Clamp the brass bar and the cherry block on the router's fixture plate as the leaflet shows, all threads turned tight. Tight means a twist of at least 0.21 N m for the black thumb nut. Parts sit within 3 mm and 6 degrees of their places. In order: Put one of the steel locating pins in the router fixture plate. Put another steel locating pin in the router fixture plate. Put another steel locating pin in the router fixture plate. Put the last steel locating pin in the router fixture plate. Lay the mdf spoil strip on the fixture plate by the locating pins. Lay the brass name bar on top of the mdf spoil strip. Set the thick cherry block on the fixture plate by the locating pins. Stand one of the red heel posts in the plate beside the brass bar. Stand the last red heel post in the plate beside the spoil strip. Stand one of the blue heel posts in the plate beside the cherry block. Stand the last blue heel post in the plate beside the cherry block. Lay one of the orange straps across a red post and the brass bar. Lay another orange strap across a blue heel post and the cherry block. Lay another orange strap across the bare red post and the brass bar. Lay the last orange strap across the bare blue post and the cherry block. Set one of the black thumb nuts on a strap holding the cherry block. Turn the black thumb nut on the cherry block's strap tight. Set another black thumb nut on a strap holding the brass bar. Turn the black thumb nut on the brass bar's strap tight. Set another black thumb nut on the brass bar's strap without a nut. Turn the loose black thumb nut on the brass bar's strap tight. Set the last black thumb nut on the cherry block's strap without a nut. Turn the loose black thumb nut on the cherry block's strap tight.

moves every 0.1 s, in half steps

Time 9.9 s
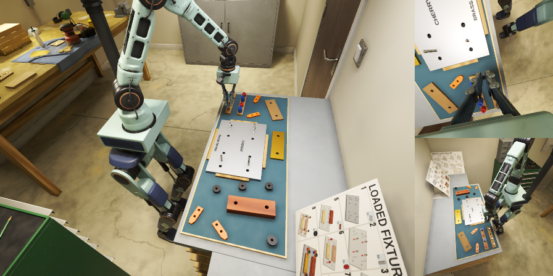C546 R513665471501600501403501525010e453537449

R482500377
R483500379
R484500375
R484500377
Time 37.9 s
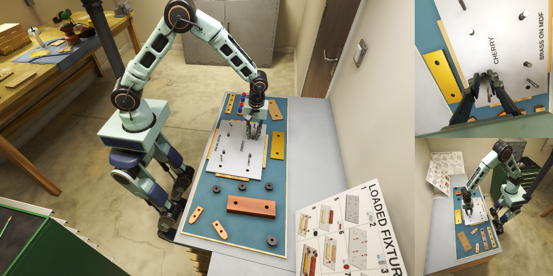C546 R538681429500600500403500525023e475551434

R508438509500498500540
R516428524500494500540
R534446553500490500537
R553472580500486500500
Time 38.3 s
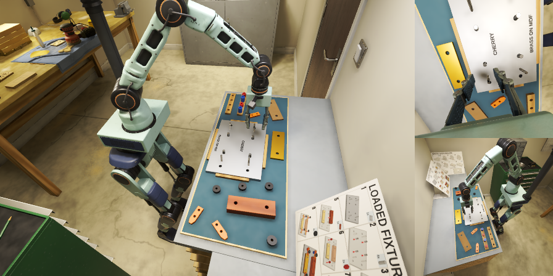C546 R542667435501600500402501521062e471547436

R561494595500484502500
R564500596500484502500
R563502594500486500500
R564502596500486498500e539556548
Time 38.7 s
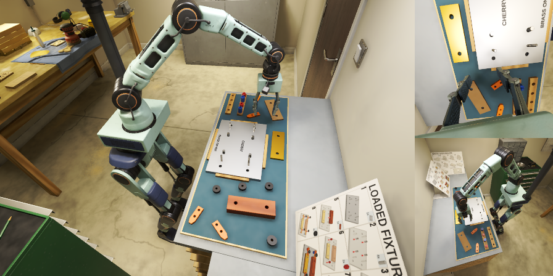C546 R556666455500600500400500509072e480557444

R562506597502484498500e539562548
R561514593502484498500
R558532587502486498500
R552550576500486498500
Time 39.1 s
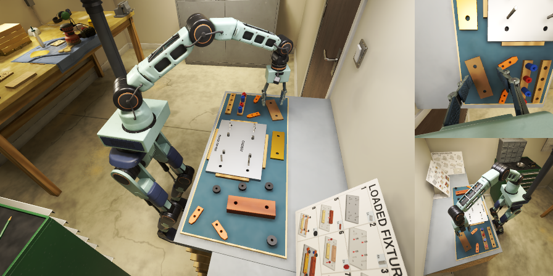C546 R569669475500600500400500498072e489574454

R535558551500490498500
R517556525
R507532507
hold
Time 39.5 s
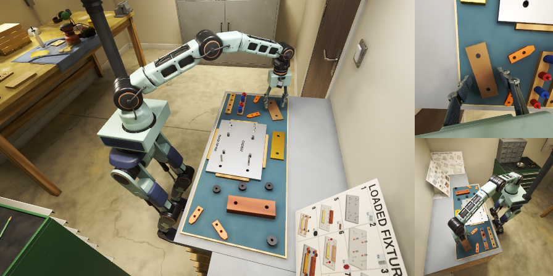C546 R574680482500600499400500493072e494587458

hold
R500500498502498500500
hold
R500500498500500500500
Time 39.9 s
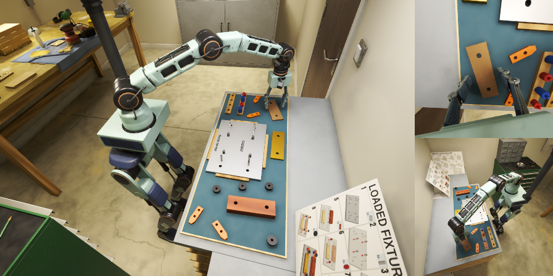C546 R574680482500600500400500492072e494586458

hold
hold
R500512502
R501522504500502500500
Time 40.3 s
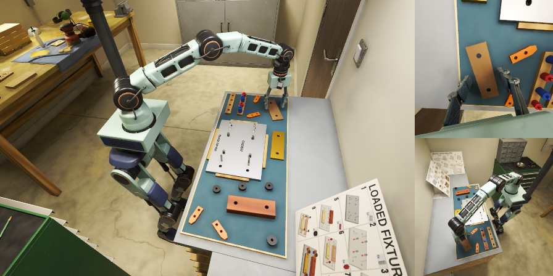C546 R574682482500600500400500493072e494587458

R501528504
R500524500500500500475
R500514500
hold
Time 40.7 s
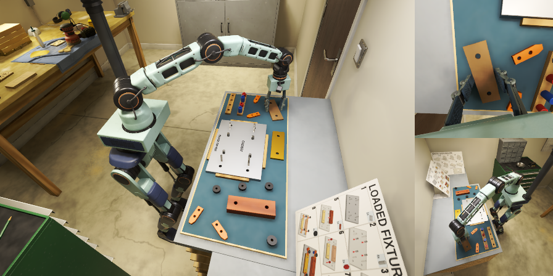C546 R574686483500600500400500493055e495590458

R500500500
hold
hold
hold
hold
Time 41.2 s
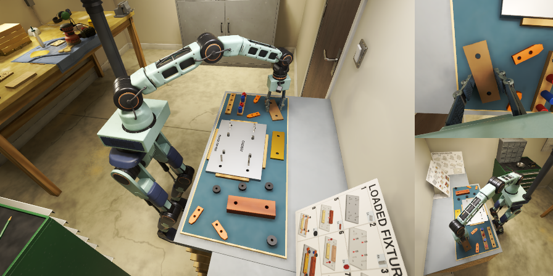C546 R574686483500600500400500493055e495590458

R500484500
R498466498
R490442490500504500500
R478428478500508500500
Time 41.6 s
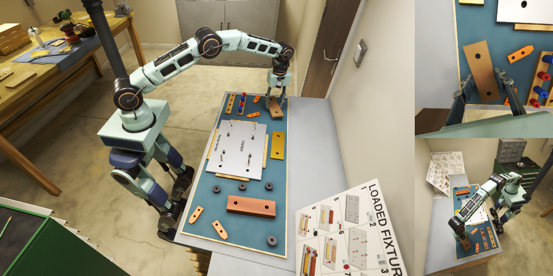C546 R573677481501600500400501495055e493584458

R454428457500510500500
R430446439500510500500
R421468431500510502500
R418484425498510502500
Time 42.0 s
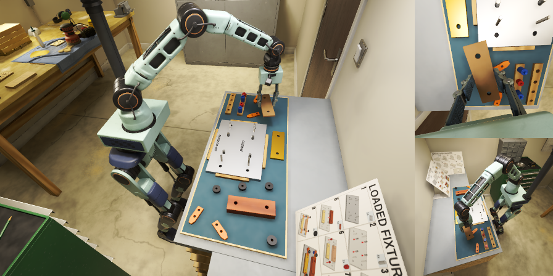C546 R558667468502600500400502503055e482561451

R415494424498510502500e444430473
R411498424498512502500
R411500424501512504500
R413500422500510502500
